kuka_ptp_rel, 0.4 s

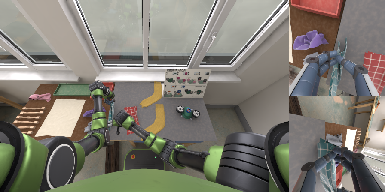R joints -55 9 87 3 -82 -41, 343 279 878, 0 80 -60, -15 60 79, 0, tips 0 -11 144, 12 0 145, -12 -2 145. L joints 14 15 87 29 -103 91, 548 309 881, -3 19 -98, 15 -97 -19, 0, tips 0 5 145, 12 -7 146, -12 -5 146. Torso joints 690. Base. Head 0 57. Camera 103 2 1682, 54 0 -84, 0 -100 0

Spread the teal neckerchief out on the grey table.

R: PTP_REL {A1 -5.52, A2 3.83, A3 -4.77, A4 -3.72, A5 4.49, A6 8.91}
R: GRIP(0.4)
L: PTP_REL {A1 7.58, A2 2.04, A3 -1.89, A4 3.91, A5 -4.30, A6 -5.27}
